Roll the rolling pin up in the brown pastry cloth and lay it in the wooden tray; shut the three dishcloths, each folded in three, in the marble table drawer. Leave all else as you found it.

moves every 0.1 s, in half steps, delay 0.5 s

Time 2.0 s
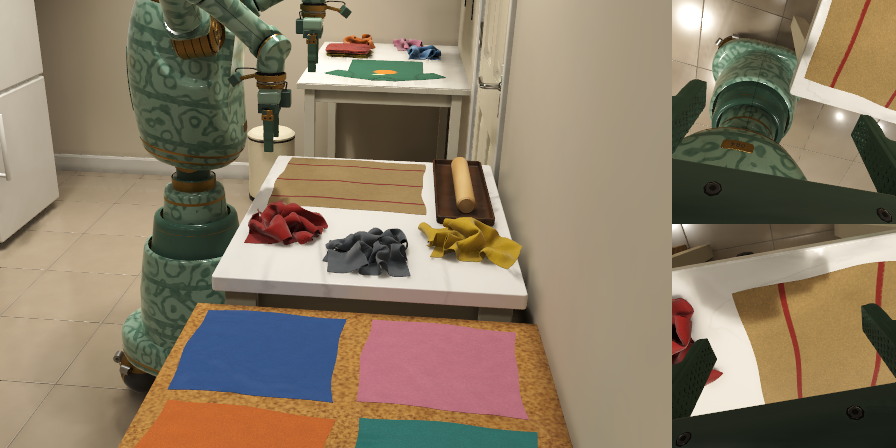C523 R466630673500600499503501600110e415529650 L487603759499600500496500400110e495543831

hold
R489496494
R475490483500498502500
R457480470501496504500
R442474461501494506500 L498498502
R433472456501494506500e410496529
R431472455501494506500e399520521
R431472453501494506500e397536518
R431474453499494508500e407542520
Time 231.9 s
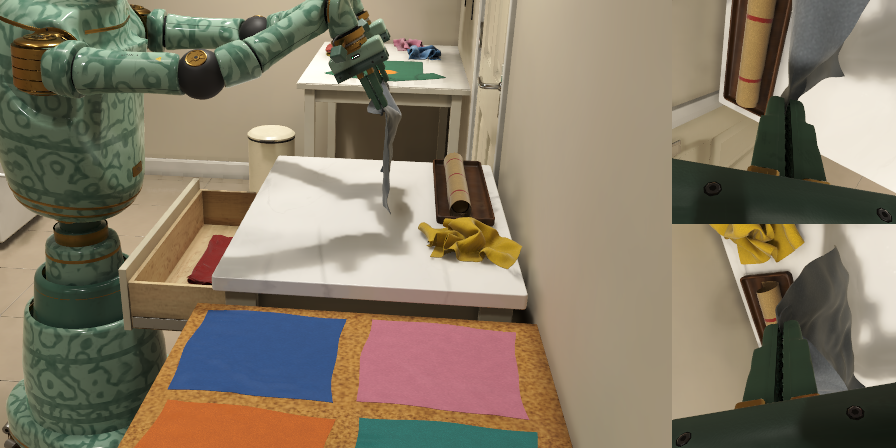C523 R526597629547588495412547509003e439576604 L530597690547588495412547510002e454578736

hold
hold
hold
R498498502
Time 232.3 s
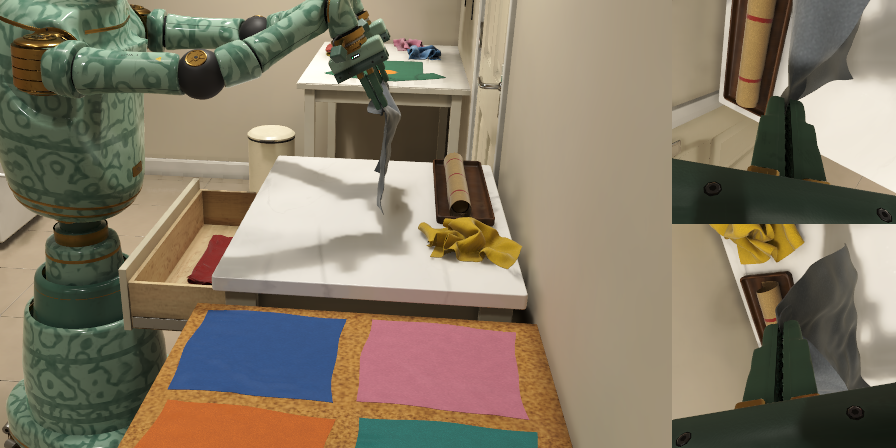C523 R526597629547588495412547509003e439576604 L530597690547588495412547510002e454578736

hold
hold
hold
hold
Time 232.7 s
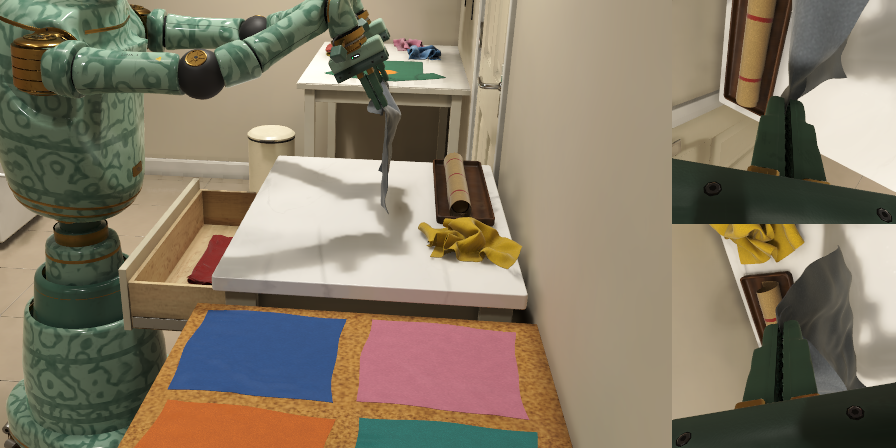C523 R526597629547588495412547509003e439576604 L530597690547588495412547510002e454578736

hold
R494510501500500502500 L494512501500498502500
R486524500501500504500 L487524502501498504500
R478536500501500504500 L479536504501500504500
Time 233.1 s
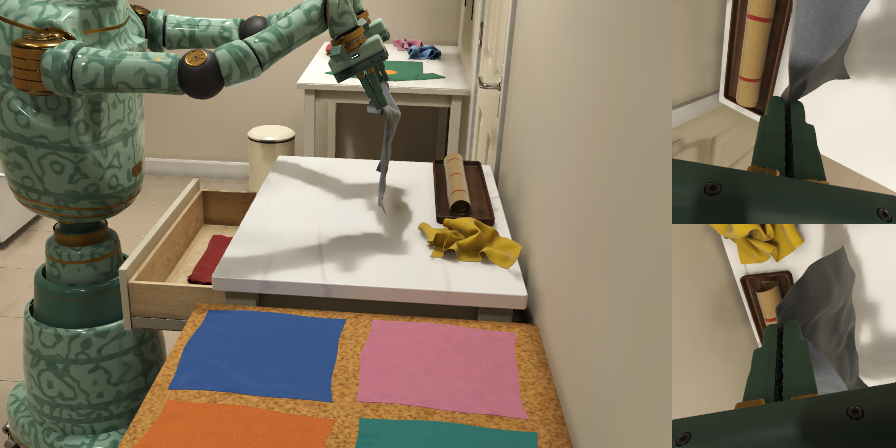C523 R526597629547588495412547509003e439576604 L530597690547588495412547510002e454578736

R471542501501500506500 L471542505501500506500
R465542502501500508500 L464542506501500508500
R459538503501500508500 L460540505501500508500
R457536503501500508500 L457538505501500508500
R455536504502500511500 L457536505500500510500
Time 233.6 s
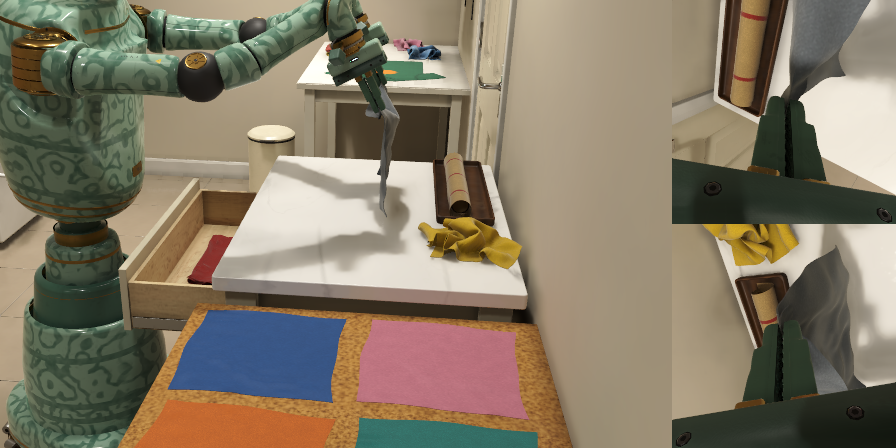C523 R524600629546589495412546509003e439578603 L529600691545589495412546509002e454579736

R455536504502500511500 L457534505500500510500
R455534504500500510500 L455534504502500511500
R452534506500500510500 L454534506502500511500
R452532506502500511500 L455532504500500510500
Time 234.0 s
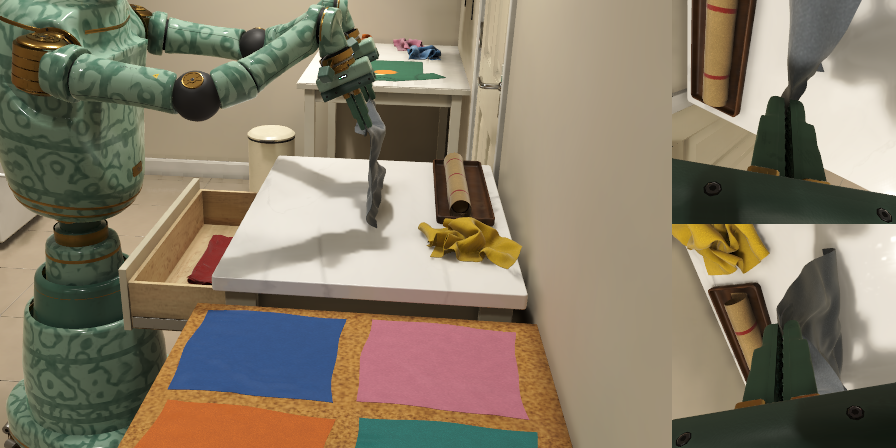C523 R517609630541591496409541510003e437586598 L522609692541591496409541509002e453587742

R452532506502500513500 L453532504500500510500
R453532504500500512500 L453532504502500511500
R453532504500500512500 L453532504502500513500
R453530504502500511500 L453530504500500512500
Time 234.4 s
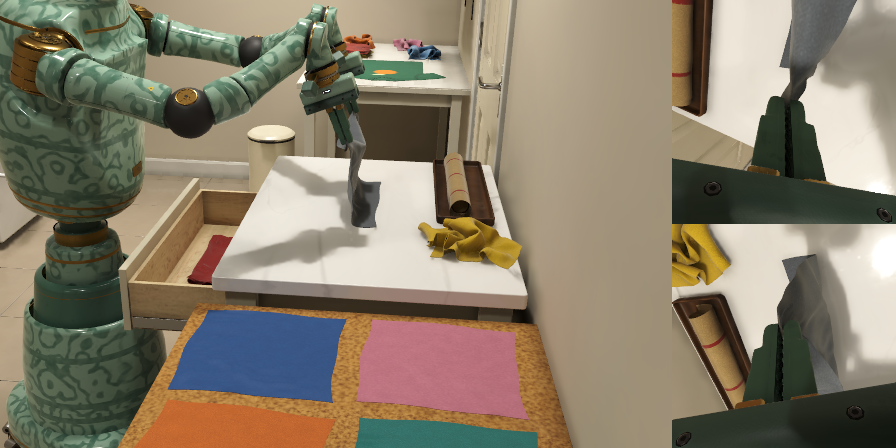C523 R507617631535594496407535510003e434592593 L512617693534594497407535510002e451592747

R452532506502500513500 L452530506500500512500
R450530505502500513500 L450530505502500513500
R450530505502500513500 L451530503502500513500
R450530505502500514500 L451530503502500513500e492514513
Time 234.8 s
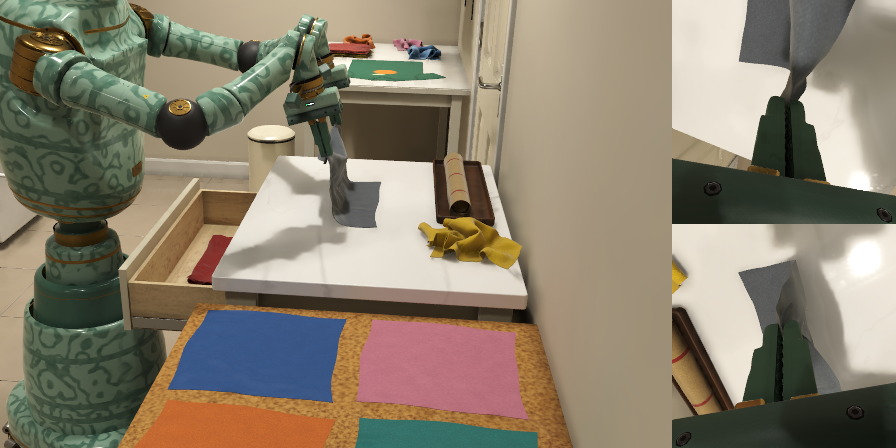C523 R497625632527596497404527510003e432596588 L502625694527596497404528510002e449596752

R450528505502500514500 L450528505502500514500e490516512
R450526505502500513500 L450528505502500514500
R448528505500500512500 L450528505502500513500
R449528503502500514500e490516490 L448528505502500514500
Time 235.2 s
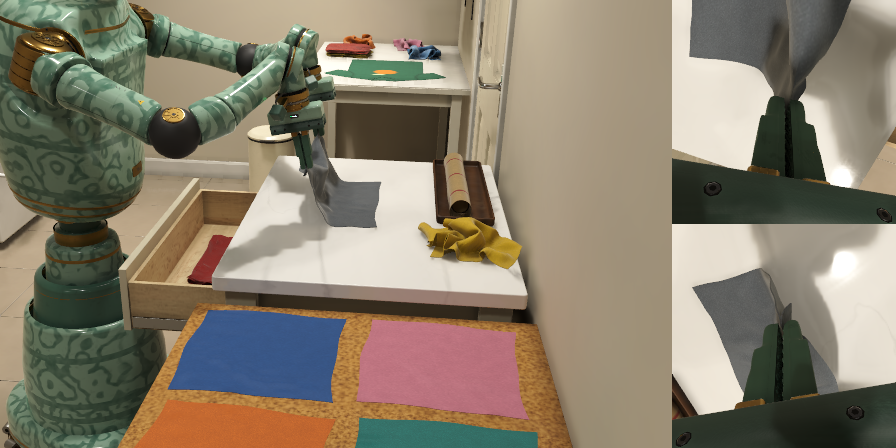C523 R486632633519598498402519511003e429599584 L491632695519598498402519510002e447598757

R448528505501500516500 L448528505501500516500
R450526505501500516500 L449526503501500516500
R448526505501500516500 L449524503501500516500
R448526505503500519500 L448526505501500516500
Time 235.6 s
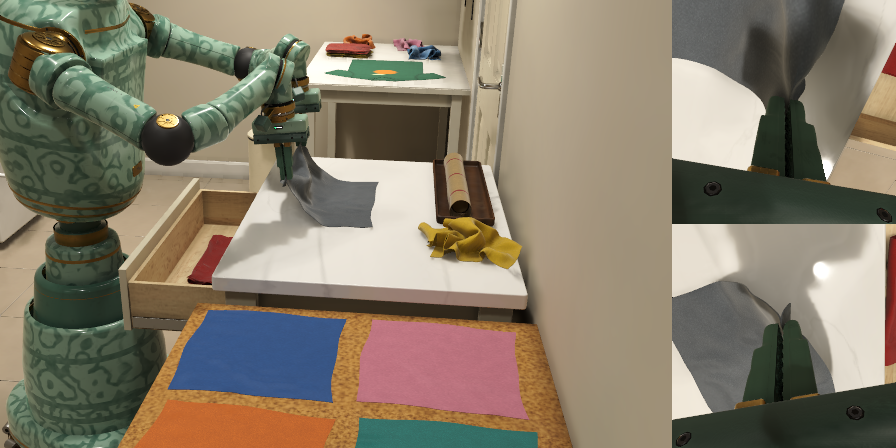C523 R475638635510600500401510511003e426601580 L480638696509600499401509510002e445601760

R450522505503500517500 L450524505501500516500
R457520505502500514500 L459520505502500514500
R467516502500500510500 L467514502500500510500
R477510502501500508500 L475510502501500508500
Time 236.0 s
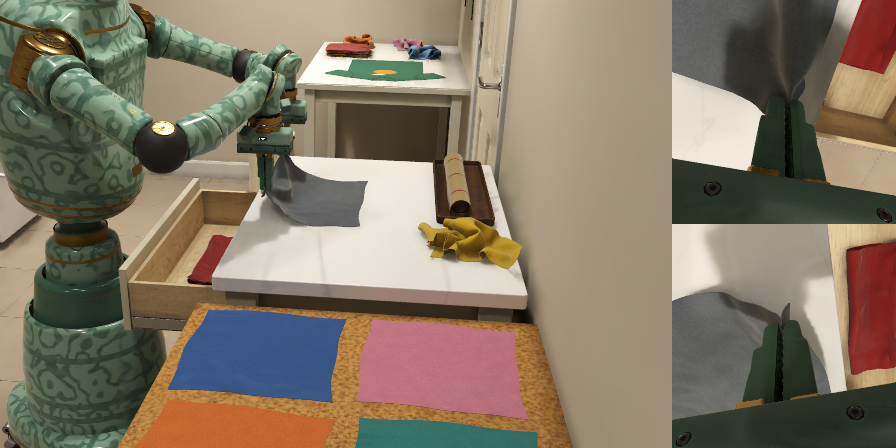C523 R464645636498600500401498511003e424604578 L469645697498600500401498510002e443603763

R487504502
hold
L500500500
hold
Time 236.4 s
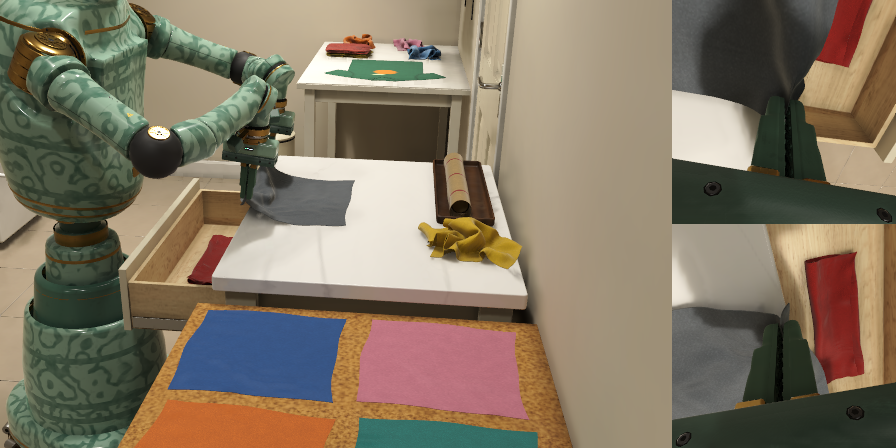C523 R454650637486599502402486511003e422605576 L459650698486599502401486510002e442605765

hold
hold
R500498500 L500498500
R502492498499498504500 L502492500499500504500e501500496
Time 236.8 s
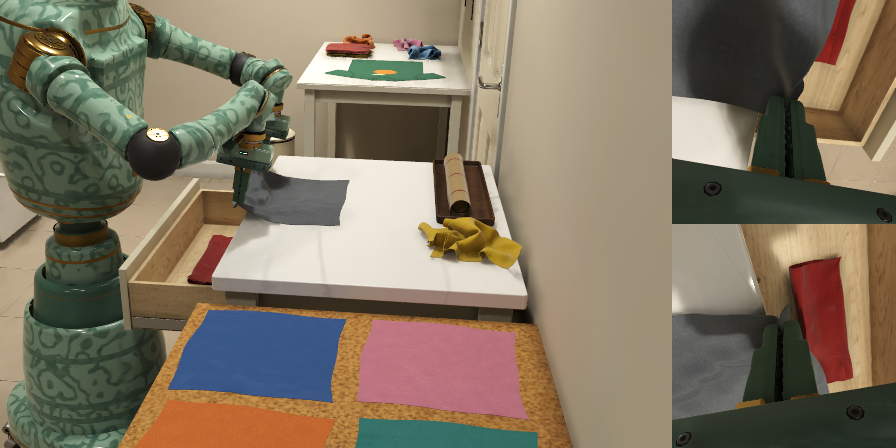C523 R451652637483598502402483511003e421606576 L455652698483599502402483510002e441606766

R507486497501498508500 L506486503501500508500
R513484496502500511500 L511484504500500510500
R517482495502500513500 L516482503502500513500
R519484495500498514500e516488515 L518482501502500514500
R521488496500500514500e515490519 L520486501502500514500
R521492496502500514500 L522492500502500514500
R523492496502500514500 L525492498502500514500
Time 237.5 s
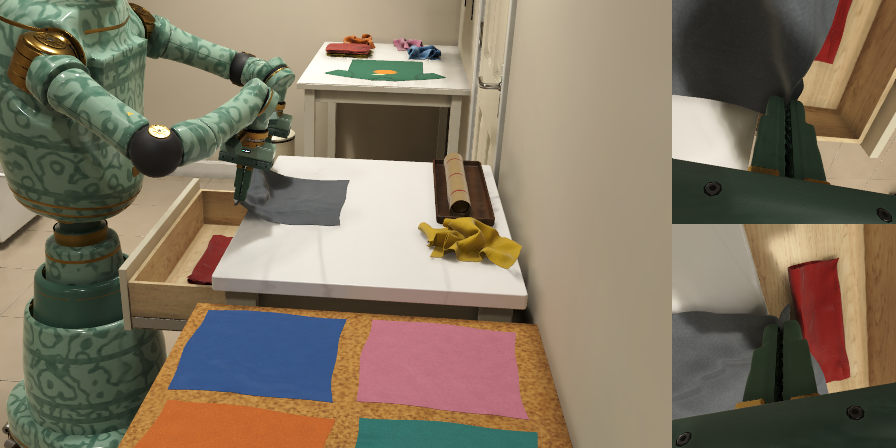C523 R452650637480598502403480510003e422604576 L456650699480598502403480510002e442605765

R525494496502500514500 L524494500502500514500
R525496498502500514500 L525496498502500514500
R523502498502500514500 L525502498502500514500
R523508496502500513500 L523506498500500514500
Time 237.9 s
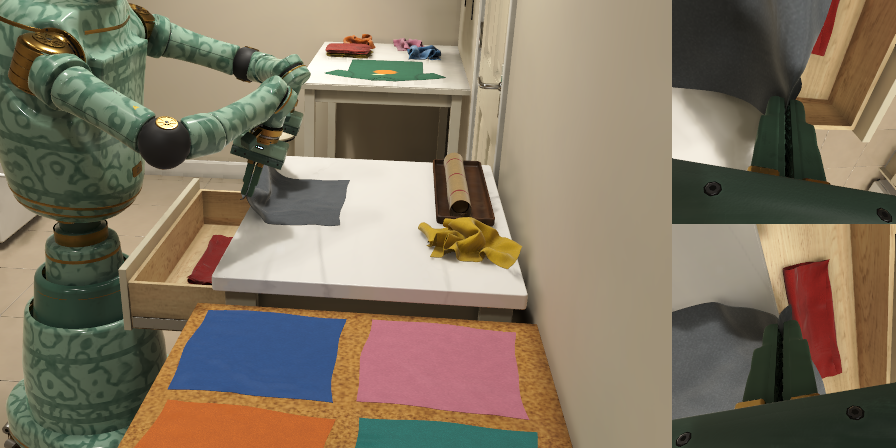C523 R456647636470595503405470510003e426601580 L461647699470595503405470510002e445601762

R523510498502500513500 L520510500500500512500
R521514498500500514500 L520514500502500513500
R516516499500500512500 L516518499502500513500
R513518498500500510500 L513518498502500513500
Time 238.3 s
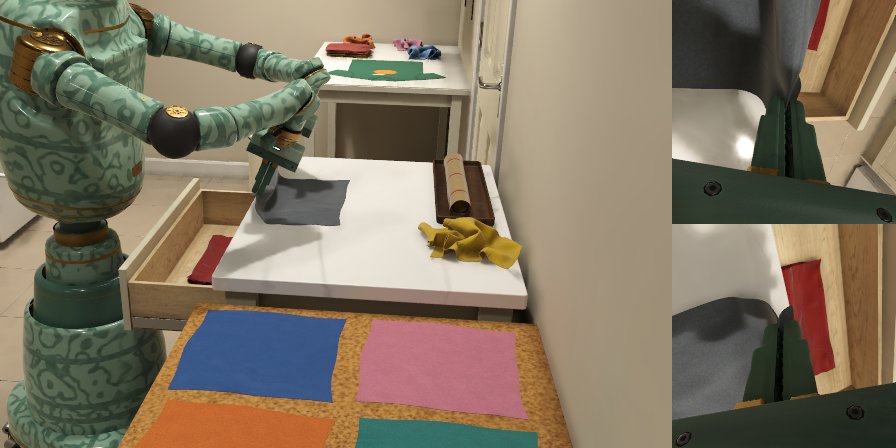C523 R461646635459591504409458509003e430598585 L466646699459591504409459509002e448598756

R510520500500500510500 L508520499502500511500
R506520499501500508500 L506518499501500508500
R502516500501500506500 L502516500501500506500
R500512500501500504500 L500512500501500504500
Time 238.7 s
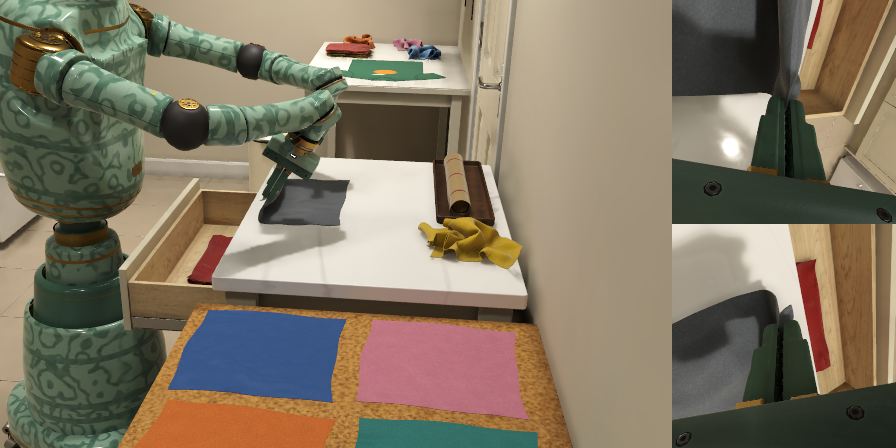C523 R467648634449586505415448509003e433596594 L471648699449586505415449509002e450597749

hold
hold
hold
R506502499498500498513 L506502499501500496513
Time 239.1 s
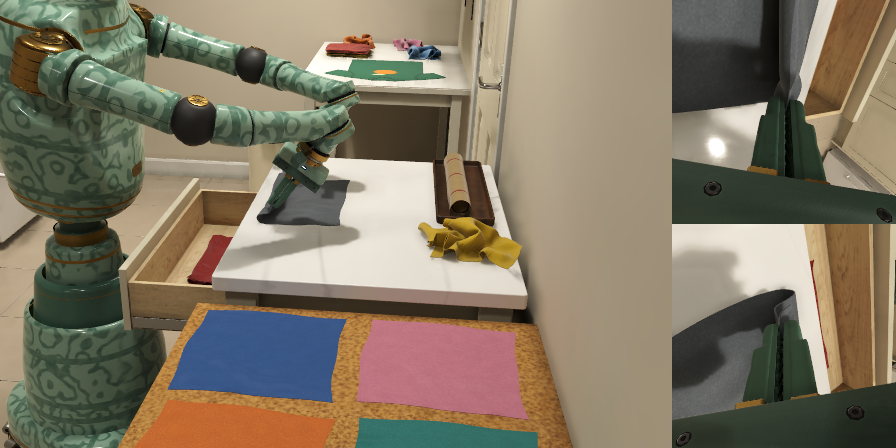C523 R469653634442581506419442508003e435597602 L474653698442581506419441509002e450598741

R515504497497500495525 L516504499499500494525
R523504498498500487500 L523504498498500487500
R529504497497500481500 L527504497497500481500e501498508
R529502497498500479500 L529502497498500479500
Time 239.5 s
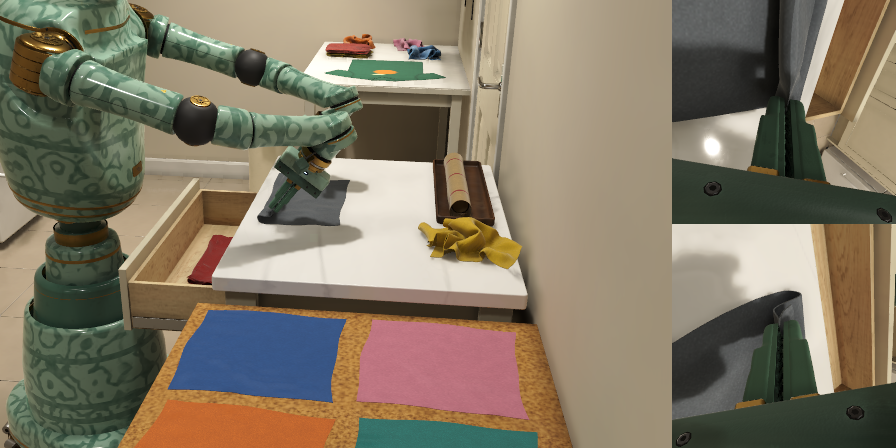C523 R469654634440580506420440508003e435598605 L474654698440580506421440508002e450599738

R531500497498500477503 L531500497498500477503
R533498496498500477500 L533500498498500477500
R533496498500500480500 L533498498498500479500
R531492497500500480500 L531492497500500480500
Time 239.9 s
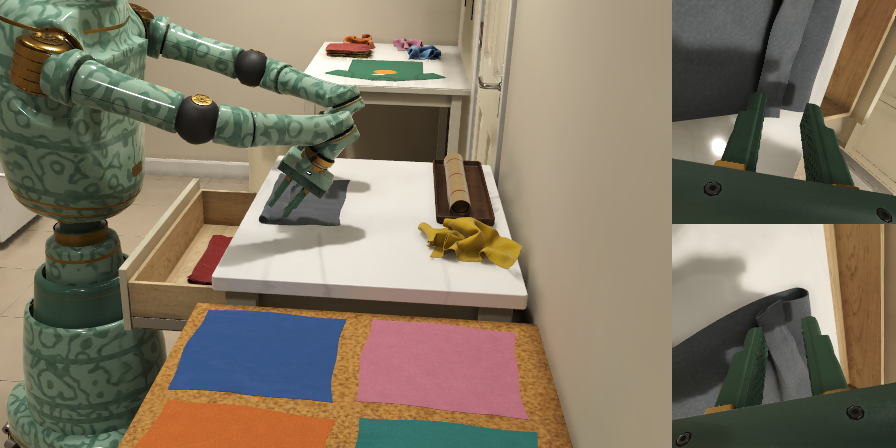C523 R472655634444583505418444509028e436598606 L477655698445583506417444509027e450599737

R529488497498500477500 L529486497500500478500
R529484499498500477500 L527482495498500479500
R531482499498500479500 L529482495498500479500
R535486498498500479500 L533488498498500479500
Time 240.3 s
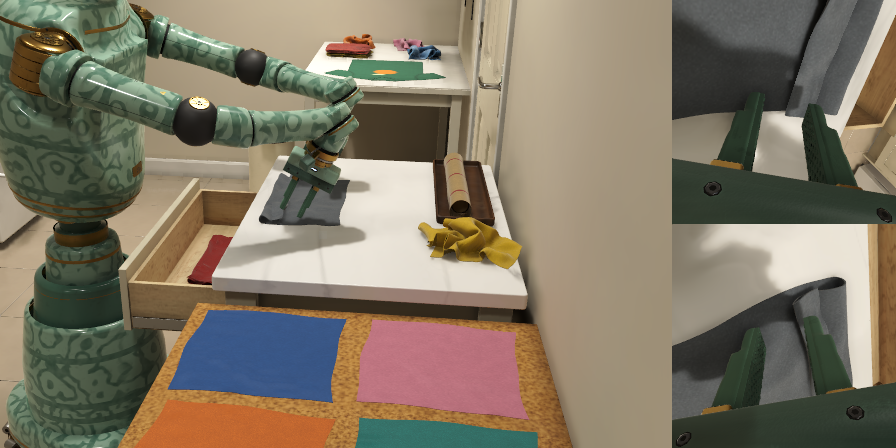C523 R480656633459591504410458510031e435598604 L485656697459591504409459510030e450599739

R537492498498500479500 L537492498498500479500
R536496500498500479500 L537494498498500479500
R534498502500500480500 L535498498498500479500
R526506501499500484500 L527508499499500484500
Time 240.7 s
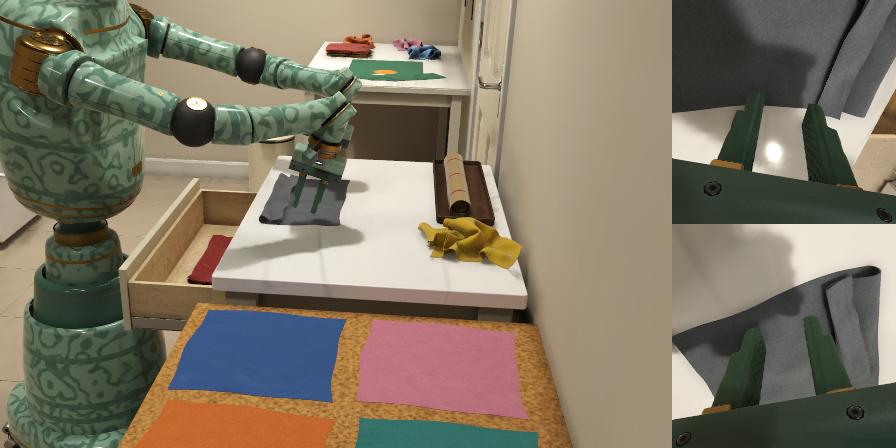C523 R487653632474596502404474510031e435598601 L491653696474596503404474510030e450598741

R518514499498500487500 L516514499500500488500
R512518500499500492500 L511516498499500492500
R506516501 L506514499
R500508500500500498500 L502508500498500498500
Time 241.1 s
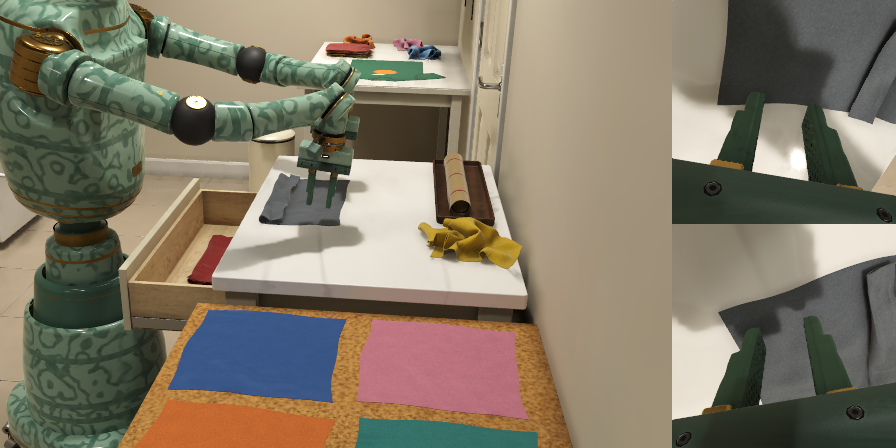C523 R495652632489599500401489510031e435597601 L500651696489599501401489510030e450598742

hold
hold
hold
R489488506500500498500 L487490496500500498500
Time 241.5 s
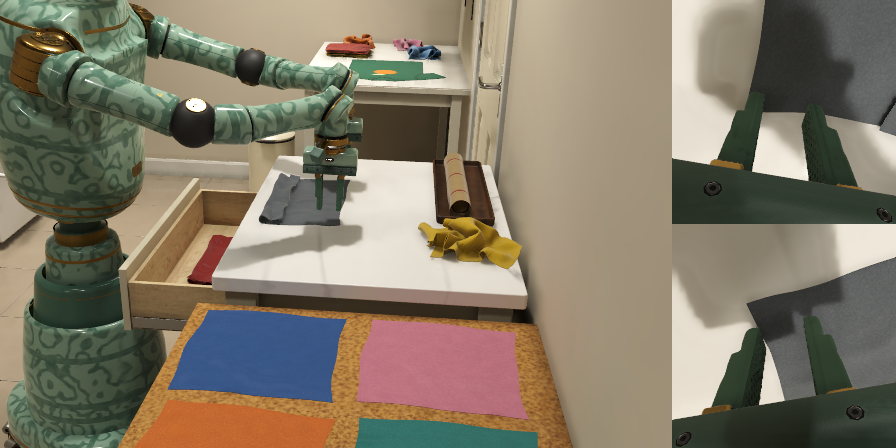C523 R500654632499600500401499510031e435598601 L504654695499600500401499510030e450599742

R476478512499500496505 L473480489501500496505
R463474516499500492500 L462474487501500494500
R454476520499502492503 L452474485499500492503
R449484524499502494500 L446484482499500492500
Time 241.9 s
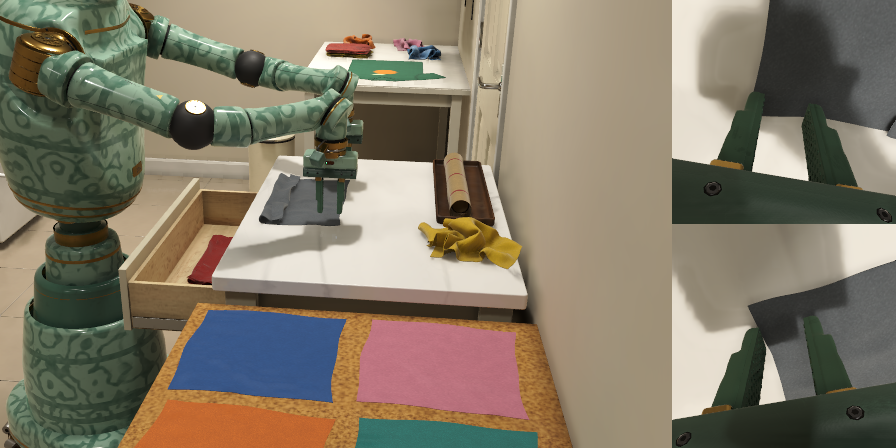C523 R500655632499600500401500510031e435599601 L505655695500600500401500510030e449600742

R447494525499500494503 L444494482499500494500
R447500525501500494500 L442500482499500494500
R445502527501500494500 L442502484499500494505
R446502527499500494500 L446500486499500496500
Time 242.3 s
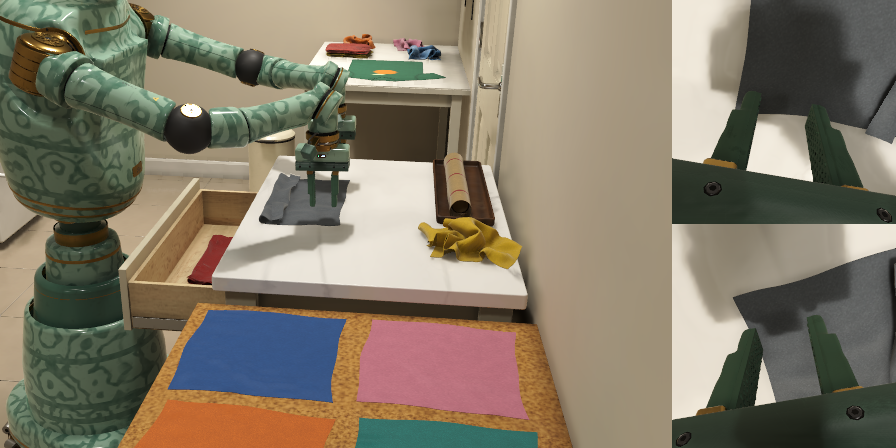C523 R495652634503600499401503510036e433600595 L500652693503600500401503510035e449600747

R453502524499500496503 L449502487501500496500
R462502520500500498500e493510495 L459502489501500496500
R474500512500500498500 L471500493
R485500505 L484500497
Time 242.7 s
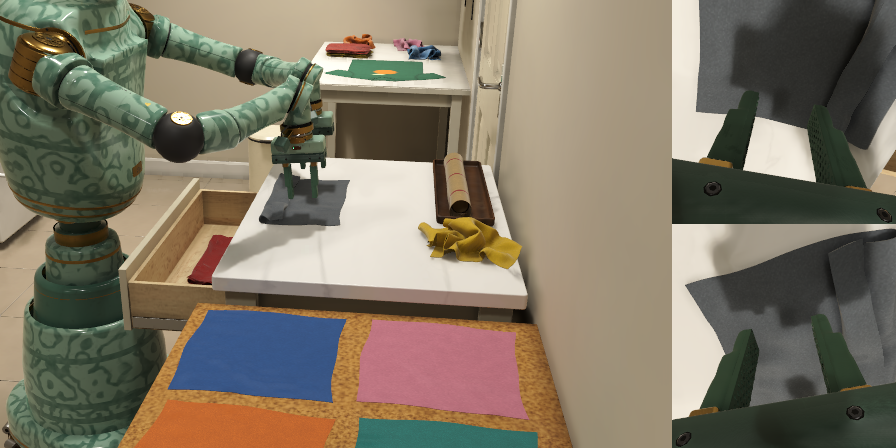C523 R484650639509600499401509511042e429602588 L487650690510600499401510510038e447601753

L494500499500500500500
hold
hold
R496502499502500502494 L497502504500500502495
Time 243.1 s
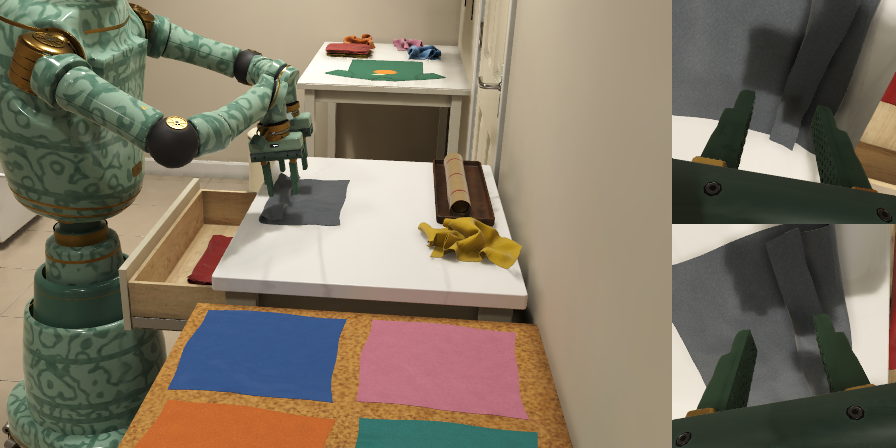C523 R474650645514599498402514511045e428604585 L477650687514599499401514510043e446602756

R490504498501500506483 L493506507499500504484
R485508495501498508500 L488510508501500508500
R483512495501498508491 L488512508500500510491
R483516493500500510500 L488514510500500510500
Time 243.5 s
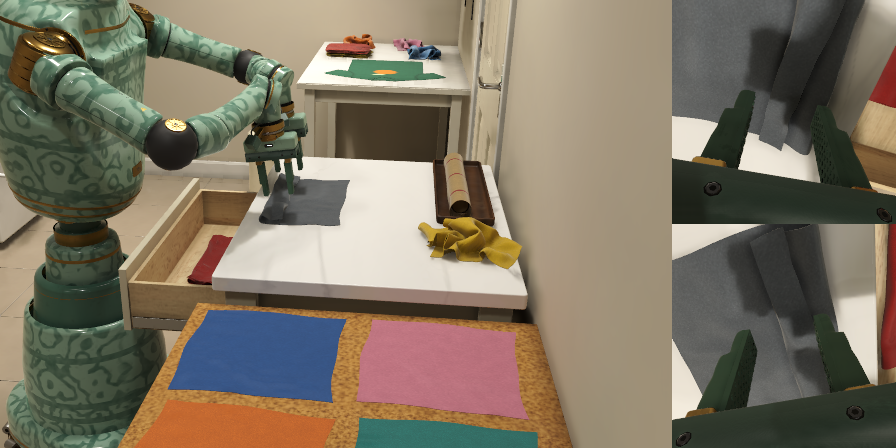C523 R472650645514599498402514511045e427604585 L475650686514599499401514510043e446602756

R487516494500500510495 L488516510500500510495
R489516494502500511500 L488516508500500510500
R489516494503500509500 L490518508501500508500
R493516495501500506500 L495516505501500506500
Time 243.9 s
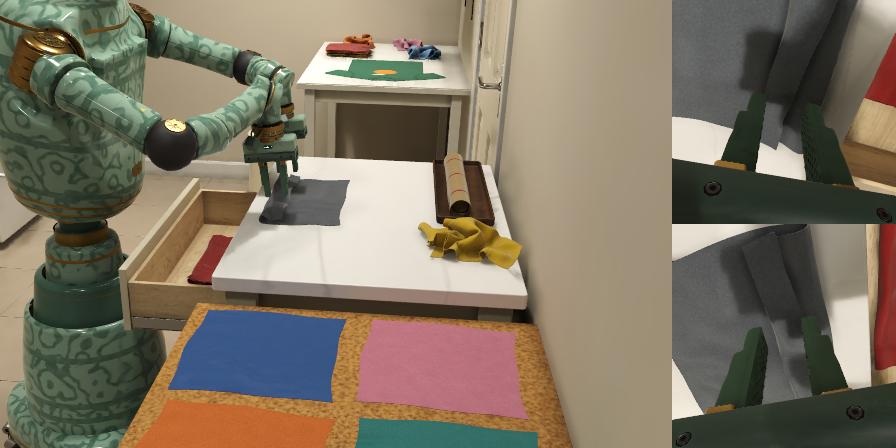C523 R470651645510599499401510510028e427604585 L473652688510599499401510510027e446603757

R496516499 L498514502
R498512502 L498512502
R500508500 L498508500
R500504500 L500506500
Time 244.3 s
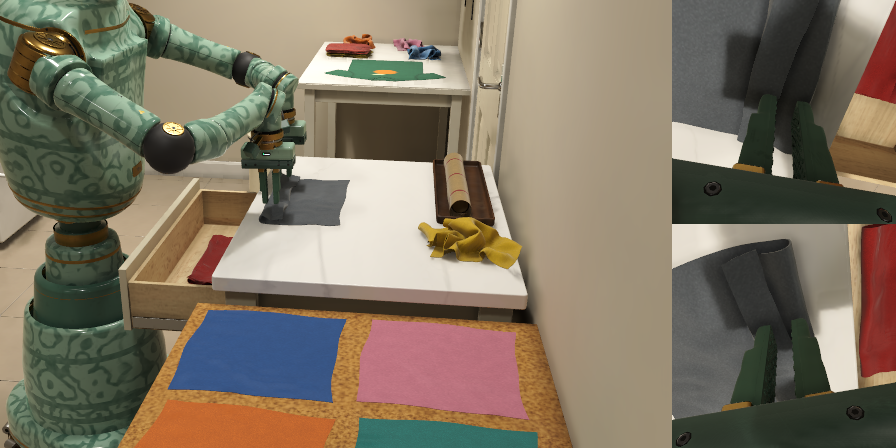C523 R467655644503600500401503510014e426606584 L471655690503600499401503510013e445604758

hold
hold
hold
R500498500499500496504 L498502500501500496504
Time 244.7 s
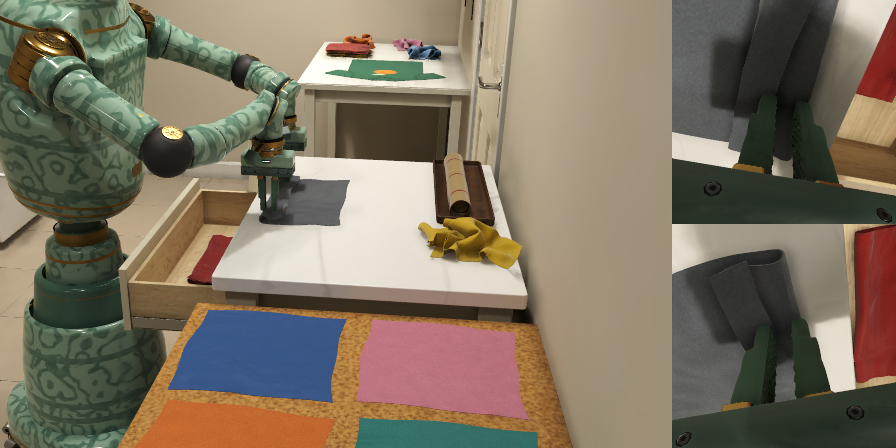C523 R466659643500600500401500510014e425607584 L470659690500600500401500510013e444606758

R502500498497500491500 L500502500500500490500
R504500499498500487510 L502502500500500488506
R506500499500500490500 L504498501500500488500
R506500499499500494517 L506498499499500492507
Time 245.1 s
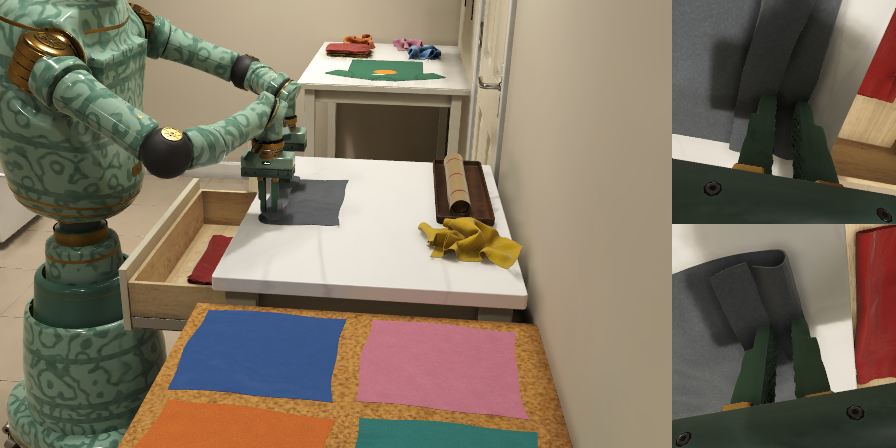C523 R466659643500600500401500510014e425608584 L470659690500600500401500510013e444606758

R506500499 L506500499
R506500499500500498506 L506500499500500500507
R508500499500500500500 L508500499
R506502499500502502507 L508500499500500502507
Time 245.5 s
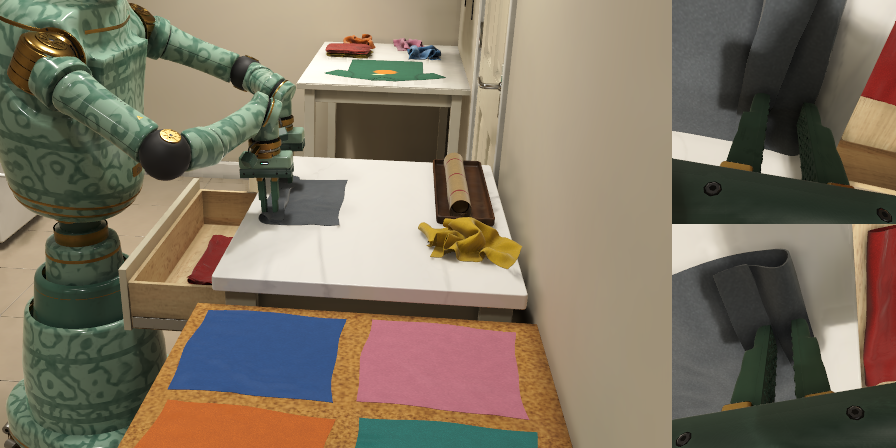C523 R467659643507600499401507510014e424608583 L471659690506600500401506510023e443607759

R506502499502500502500 L508500499
R508500499502500502507 L506500499500500502507
R506500499500500502500 L506502499
R506500501500500502507 L506502499500500502507
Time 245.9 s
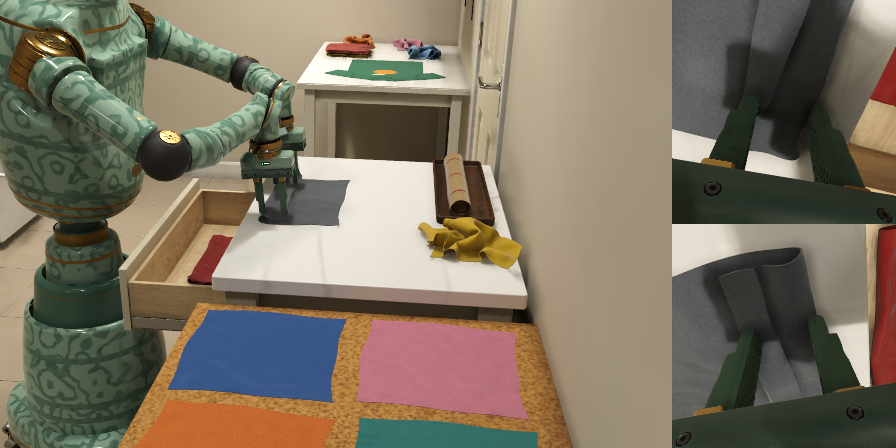C523 R469660643509600499401509510037e424609583 L472659690508600500401508510037e443607759

R508502501 L506502499
R508502499500500502507 L508502499502500502507
R507502497 L508502499
R506500499500500502505 L508502499500500502505
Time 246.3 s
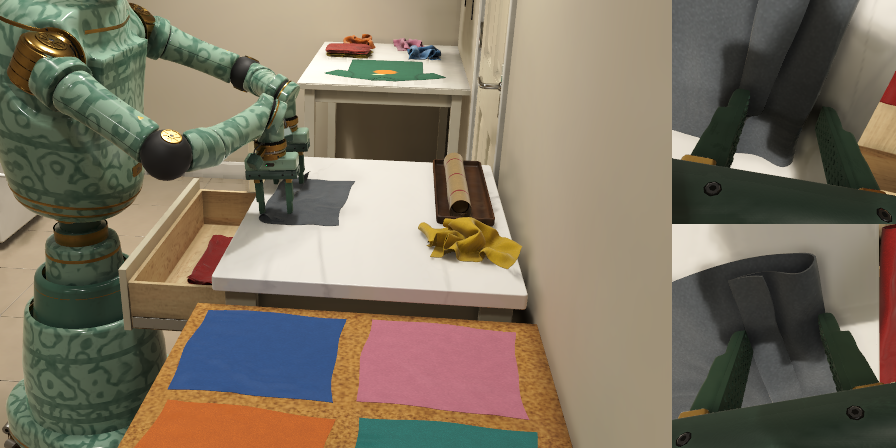C523 R471660642507600499401507511051e425609584 L474660690507600499401507510051e444607758

R506500499 L506500499
hold
R502500500 L500500500
hold
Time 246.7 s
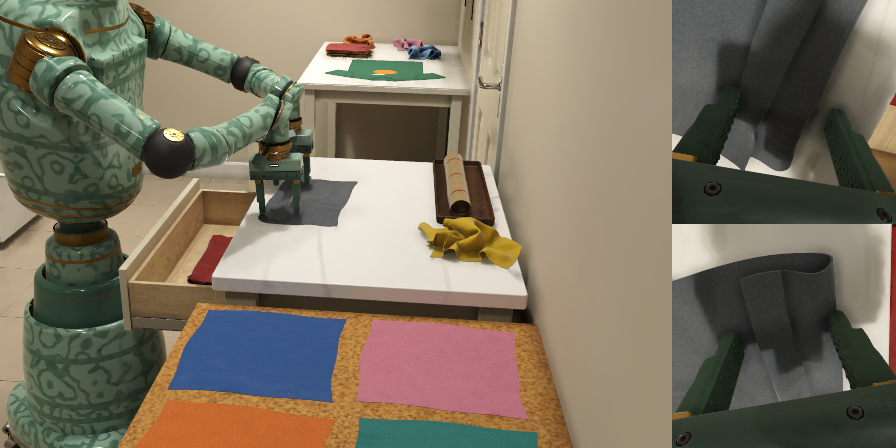C523 R472661642505600499401505510065e425609586 L476660690505600500401505510065e444607757

R500500500
hold
R498496500500500498500 L500494500500500498500
R498486500501500496500 L498486500501500496500
R498476498501500494496 L496476501499500494495
